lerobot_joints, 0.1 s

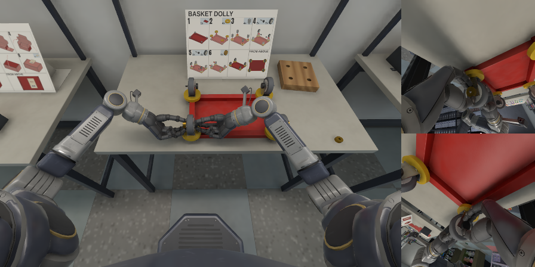R joints 43 39 -69 86 83 -73 111, 475 7 86, -3 100 0, 9 0 -100, 18, tips 14 30 124, 23 62 125, 5 63 125, -10 43 55, -22 42 51. L joints 53 52 -81 80 104 -78 115, 471 70 85, 3 -100 0, 22 1 98, 26, tips 16 -26 124, 24 -67 124, 7 -67 125, -9 -40 60, -21 -40 54. Torso joints 551. Base. Head 0 57. Camera 103 0 599, 54 0 -84, 0 -100 0
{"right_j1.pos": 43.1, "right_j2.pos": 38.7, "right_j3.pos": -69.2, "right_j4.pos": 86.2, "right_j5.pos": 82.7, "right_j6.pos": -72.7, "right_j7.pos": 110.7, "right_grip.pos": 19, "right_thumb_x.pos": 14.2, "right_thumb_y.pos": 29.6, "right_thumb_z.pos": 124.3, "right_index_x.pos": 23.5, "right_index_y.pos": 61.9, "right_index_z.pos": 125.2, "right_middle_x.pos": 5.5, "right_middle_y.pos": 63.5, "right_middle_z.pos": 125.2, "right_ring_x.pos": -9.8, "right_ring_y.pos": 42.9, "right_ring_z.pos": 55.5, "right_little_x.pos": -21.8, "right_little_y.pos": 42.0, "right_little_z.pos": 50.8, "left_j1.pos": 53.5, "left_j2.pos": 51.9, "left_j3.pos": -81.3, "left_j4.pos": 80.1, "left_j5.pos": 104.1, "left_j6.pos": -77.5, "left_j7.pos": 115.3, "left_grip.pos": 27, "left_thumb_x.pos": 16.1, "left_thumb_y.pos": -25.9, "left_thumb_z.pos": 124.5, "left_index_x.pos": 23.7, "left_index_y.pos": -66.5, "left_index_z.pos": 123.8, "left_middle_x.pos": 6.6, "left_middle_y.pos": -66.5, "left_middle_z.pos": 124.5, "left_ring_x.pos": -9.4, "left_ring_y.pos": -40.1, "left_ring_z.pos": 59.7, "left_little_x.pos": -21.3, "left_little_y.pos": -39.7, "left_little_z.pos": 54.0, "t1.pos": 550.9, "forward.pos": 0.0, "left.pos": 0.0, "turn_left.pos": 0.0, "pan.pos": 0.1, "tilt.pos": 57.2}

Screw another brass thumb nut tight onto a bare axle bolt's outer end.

{"right_j1.pos": 51.9, "right_j2.pos": 29.6, "right_j3.pos": -73.7, "right_j4.pos": 93.4, "right_j5.pos": 73.0, "right_j6.pos": -62.0, "right_j7.pos": 92.7, "right_grip.pos": 3, "right_thumb_x.pos": 15.7, "right_thumb_y.pos": 46.8, "right_thumb_z.pos": 119.2, "right_index_x.pos": 22.1, "right_index_y.pos": 53.1, "right_index_z.pos": 122.5, "right_middle_x.pos": 5.5, "right_middle_y.pos": 55.7, "right_middle_z.pos": 122.3, "right_ring_x.pos": -9.9, "right_ring_y.pos": 43.1, "right_ring_z.pos": 55.2, "right_little_x.pos": -21.4, "right_little_y.pos": 42.0, "right_little_z.pos": 50.8, "left_j1.pos": 44.8, "left_j2.pos": 55.8, "left_j3.pos": -79.3, "left_j4.pos": 66.9, "left_j5.pos": 115.1, "left_j6.pos": -88.9, "left_j7.pos": 126.6, "left_grip.pos": 24, "left_thumb_x.pos": 15.0, "left_thumb_y.pos": -27.1, "left_thumb_z.pos": 124.4, "left_index_x.pos": 23.3, "left_index_y.pos": -66.0, "left_index_z.pos": 125.3, "left_middle_x.pos": 6.6, "left_middle_y.pos": -63.5, "left_middle_z.pos": 125.5, "left_ring_x.pos": -10.4, "left_ring_y.pos": -40.1, "left_ring_z.pos": 65.7, "left_little_x.pos": -21.3, "left_little_y.pos": -38.7, "left_little_z.pos": 60.0, "t1.pos": 550.8, "forward.pos": 0.0, "left.pos": 0.0, "turn_left.pos": 0.0, "pan.pos": 0.1, "tilt.pos": 57.1}
